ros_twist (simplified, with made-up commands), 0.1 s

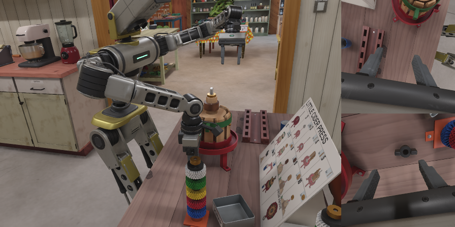R 458 -225 872, 2 1 -100, 31 -95 0, 77. L 422 224 1108, 9 -37 -93, -97 -24 0, 58. Base. Camera 802 -896 1394, -49 77 -41, 86 51 -6

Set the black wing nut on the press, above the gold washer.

right_twist: {linear: {x: 0.029, y: -0.066, z: -0.152}, angular: {x: -0.04, y: 0.05, z: -0.45}}
right_gripper: {position: 0.077}
left_twist: {linear: {x: 0.000, y: 0.000, z: 0.000}, angular: {x: 0.00, y: 0.00, z: 0.00}}
left_gripper: {position: 0.058}
cmd_vel: {linear: {x: 0.000, y: 0.000}, angular: {z: 0.00}}
